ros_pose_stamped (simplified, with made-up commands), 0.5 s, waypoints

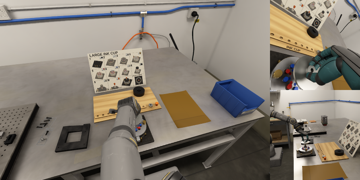R 415 29 135, 0 0 -100, 83 -56 0, 14, tips 12 25 104, 20 51 105, 4 53 105. Base. Camera 21 136 660, 73 -21 -65, -27 -96 0
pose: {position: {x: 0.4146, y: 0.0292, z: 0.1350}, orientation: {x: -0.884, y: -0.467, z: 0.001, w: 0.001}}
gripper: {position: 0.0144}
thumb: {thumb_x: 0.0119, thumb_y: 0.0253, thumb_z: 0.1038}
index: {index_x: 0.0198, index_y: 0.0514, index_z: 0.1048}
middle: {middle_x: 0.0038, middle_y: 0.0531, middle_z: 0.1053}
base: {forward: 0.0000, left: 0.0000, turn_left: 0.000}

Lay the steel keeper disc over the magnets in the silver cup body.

pose: {position: {x: 0.4142, y: 0.0293, z: 0.1273}, orientation: {x: -0.884, y: -0.467, z: 0.001, w: 0.001}}
gripper: {position: 0.0000}
thumb: {thumb_x: 0.0139, thumb_y: 0.0483, thumb_z: 0.0949}
index: {index_x: 0.0178, index_y: 0.0398, index_z: 0.1002}
middle: {middle_x: 0.0043, middle_y: 0.0410, middle_z: 0.0999}
base: {forward: 0.0001, left: 0.0000, turn_left: 0.000}
